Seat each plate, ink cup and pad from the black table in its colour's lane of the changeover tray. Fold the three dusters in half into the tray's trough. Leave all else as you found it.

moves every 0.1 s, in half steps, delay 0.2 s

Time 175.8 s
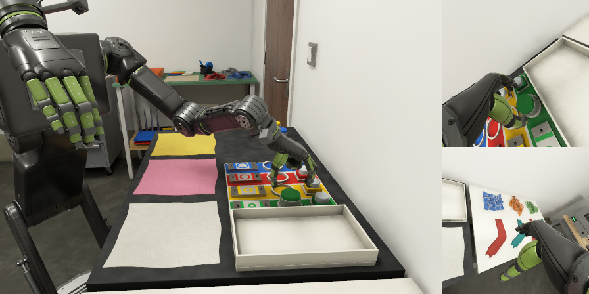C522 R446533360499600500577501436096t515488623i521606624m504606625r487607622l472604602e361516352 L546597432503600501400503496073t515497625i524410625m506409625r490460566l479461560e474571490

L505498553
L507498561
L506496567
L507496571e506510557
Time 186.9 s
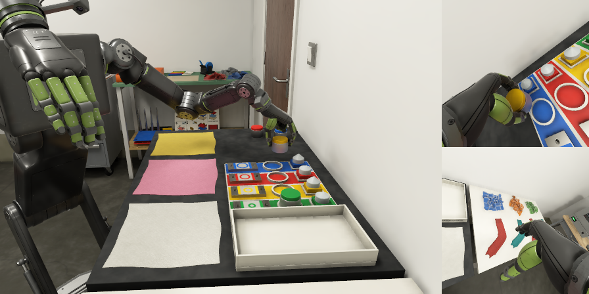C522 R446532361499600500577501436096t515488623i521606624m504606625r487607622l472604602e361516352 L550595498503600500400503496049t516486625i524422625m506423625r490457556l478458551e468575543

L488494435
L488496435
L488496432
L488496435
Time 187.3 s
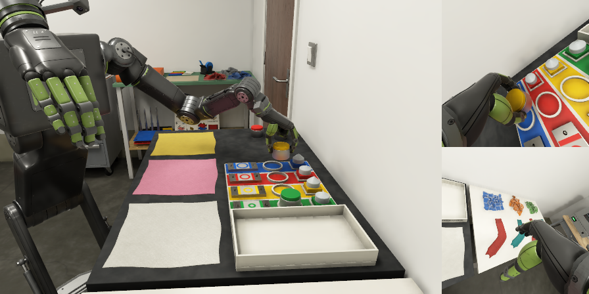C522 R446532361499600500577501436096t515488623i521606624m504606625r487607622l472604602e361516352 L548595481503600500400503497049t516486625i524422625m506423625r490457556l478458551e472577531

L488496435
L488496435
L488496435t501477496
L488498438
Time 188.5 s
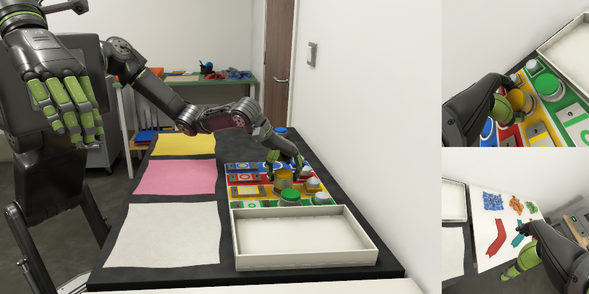C522 R446533360499600500577501436096t515488623i521606624m504606625r487607622l472604602e361516352 L544604451503600500400503497049t516486625i524422625m506423625r490457556l478458551e472579510

L498496501
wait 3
L500496503
hold
hold
Lt500477496
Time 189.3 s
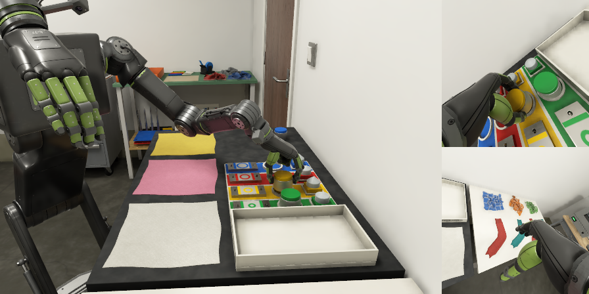C522 R446532360499600500577501436096t515488623i521606624m504606625r487607622l472604602e361516352 L545605452503600500400503497049t516486625i524422625m506423625r490457556l478458551e472579510

hold
L498498501
L501500502
L502502503
L500502503
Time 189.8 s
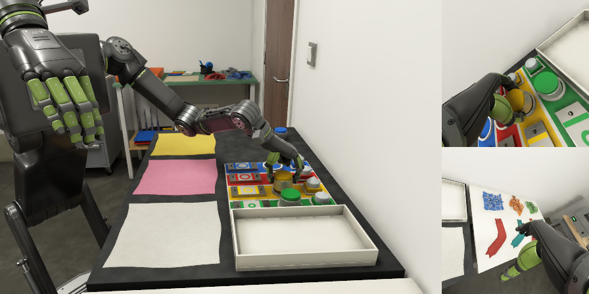C522 R446532360499600500577501436096t515488623i521606624m504606625r487607622l472604602e361516352 L545605452503600500400503497049t515486624i524422625m506423625r490457556l478458551e472579510

L498504501
L498504501
L497502500
L497502502
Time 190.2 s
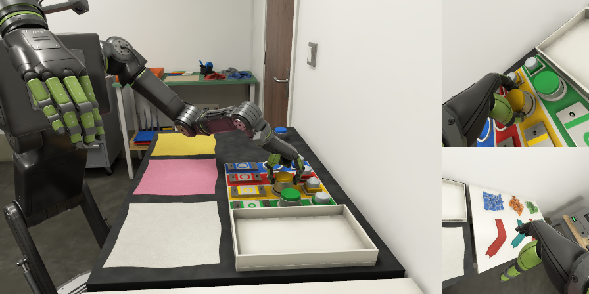C522 R446532360499600500577501436096t515488623i521606624m504606625r487607622l472604602e361516352 L545606452503600500400503497049t515486624i524422625m506423625r490457556l478458551e472579510

L497502502
L498502501
L498502501
L498504501
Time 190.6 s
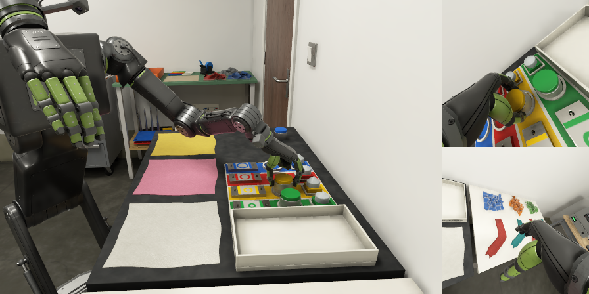C522 R446532360499600500577501436096t515488623i521606624m504606625r487607622l472604602e361516352 L545608452503600500400503497049t515486624i524422625m506423625r490457556l478458551e471579510

L498504501t503477496i498511499
hold
hold
L498496501
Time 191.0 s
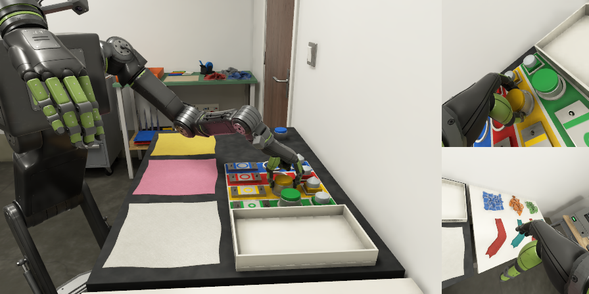C522 R446532360499600500577501436096t515488623i521606624m504606625r487607622l472604602e361516352 L545609452503600500400503497049t515486624i524422625m506423625r490457556l478458551e471580510

hold
hold
hold
hold
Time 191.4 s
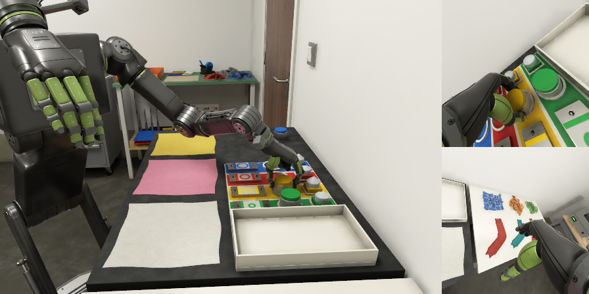C522 R446533360499600500577501436096t515488623i521606624m504606625r487607622l472604602e361516352 L545609452503600500400503497049t516486625i524422626m506423625r490457556l478458551e471580510

L498498501
Lt501488499i499506500m500506499
Lt499500500i500500501m500501500
Lt500502500i500498500m500498500
Lt500504500i500496500m500496500
Lt500509500i500489499m500489500r500501502l500501501
Lt500511499i500489499m500488499r500502506l501502505
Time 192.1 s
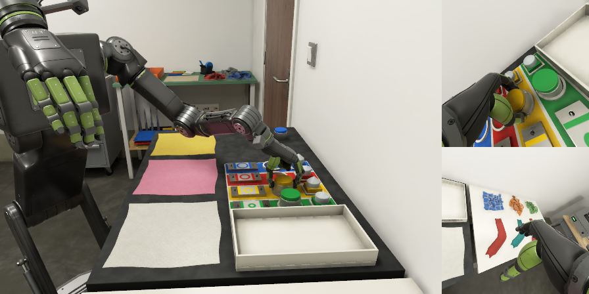C522 R446532360499600500577501436096t515488623i521606624m504606625r487607622l472604602e361516352 L545609452503600500400503497054t515489625i524420626m506420625r490457556l478458551e471580510

Lt500507500m500492500r500501504l500501503
Lt500502500i500498500r500503504l501502506
Lr500501505
hold
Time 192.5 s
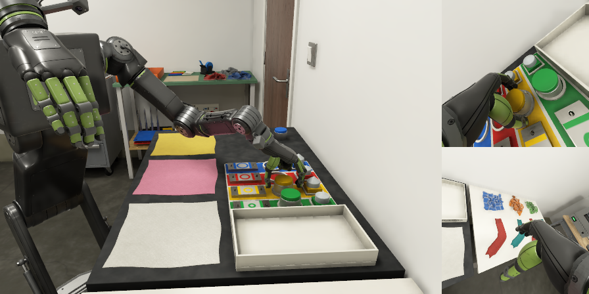C522 R446532360499600500577501436096t515488623i521606624m504606625r487607622l472604602e361516352 L545609452503600500400503497074t515498624i524409625m506409625r490459560l478460555e471580510

hold
Lr500500502l500500501
L498494501r500500501
L498484501
L498474501
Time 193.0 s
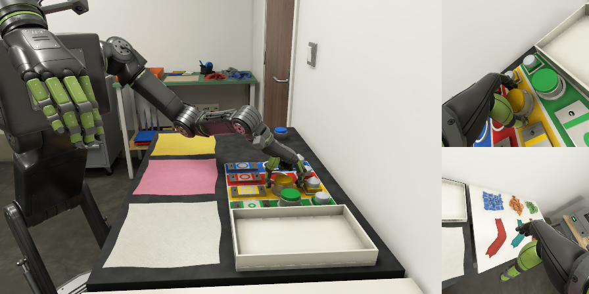C522 R446532360499600500577501436096t515488623i521606624m504606625r487607622l472604602e361516352 L545609452503600500400503497073t515497625i524410626m506410625r490460565l478461559e471580510

L498466501
L498462501
L498460501
L498466501
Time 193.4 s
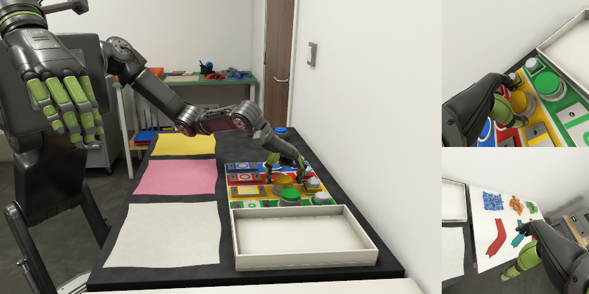C522 R446532360499600500577501436096t515488623i521606624m504606625r487607622l472604602e361516352 L545603452503600500400503497072t515497625i524410626m506410625r490460566l478461559e473578510

L497474500
L497484500
hold
hold
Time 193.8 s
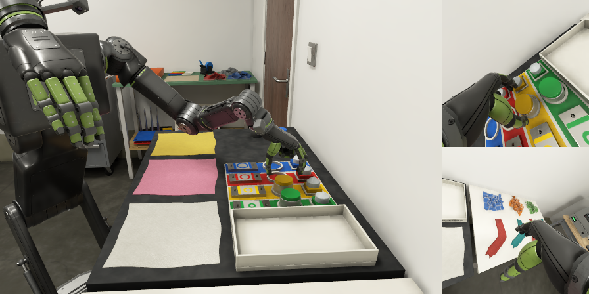C522 R446532360499600500577501436096t515488623i521606624m504606625r487607622l472604602e361516352 L545597452503600500400503497072t515497625i524410626m506410625r490460566l478461559e474576509

L498498501
hold
L498498511t500501500i500499500m500499500
L497496527
L497496544
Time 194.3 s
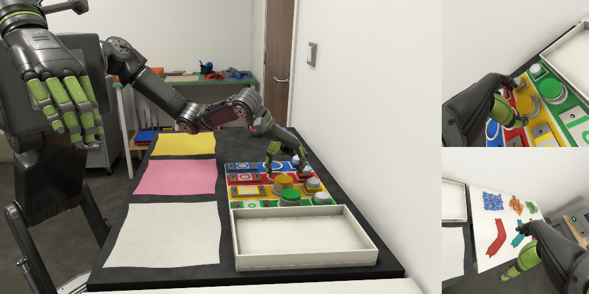C522 R446533360499600500577501436096t515488623i521606624m504606625r487607622l472604602e361516352 L545597453503600500400503497073t515497625i524410626m506410626r490460566l478461559e474576509

L497498558
L496498567
L498498573
L496498574
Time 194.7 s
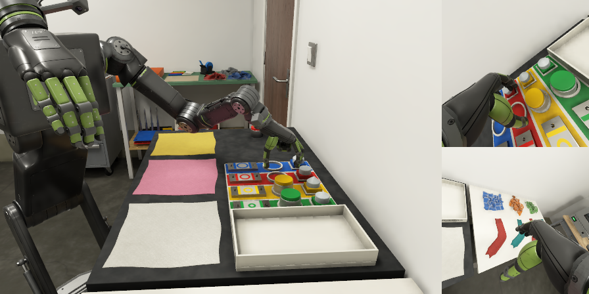C522 R446532360499600500577501436096t515488623i521606624m504606625r487607622l472604602e361516352 L544597464503600500400503497074t515498625i524409626m506409625r490460566l478461559e472578519

L496498574
L496498574
L496496574
L497496571
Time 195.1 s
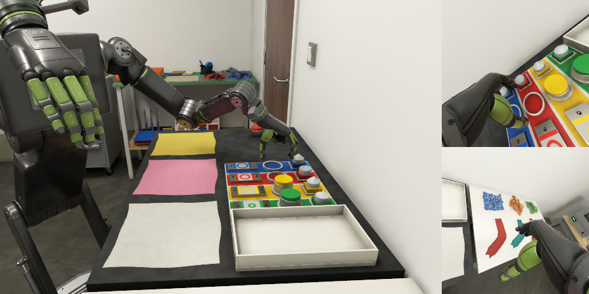C522 R446532360499600500577501436096t515488623i521606624m504606625r487607622l472604602e361516352 L544597478503600500400503497074t515498625i524409626m506409625r490460566l478461559e470579529

L497498571501498502500e486488556
L496498574
L495496572
L495498572
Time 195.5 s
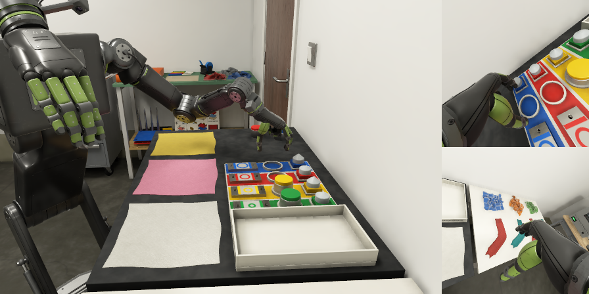C522 R446532361499600500577501436096t515488623i521606624m504606625r487607622l472604602e361516352 L543597494503600500400503496074t515498625i524409626m506409625r490460566l478461559e466577542

L495498572
L496496574
L496496574
L495498572
